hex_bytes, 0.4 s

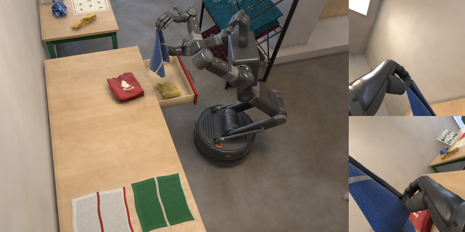R -42 1321 1518, -67 11 -74, -74 -14 65, 0, tips 16 42 122, 21 56 125, 4 54 123, -13 53 122, -27 55 110. L -27 1082 1490, -68 50 -53, 40 86 31, 0, tips 15 -46 122, 20 -59 125, 4 -58 124, -12 -54 122, -28 -55 109. Base. Camera 2383, 5 78 62, 100 -6 0

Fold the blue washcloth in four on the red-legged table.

800800800800800800FFF7F68117FF8067F47F37FE7F17FA8007F2801800800800800800800800800800FFF800800800800800800800800800800800800800800800800800800
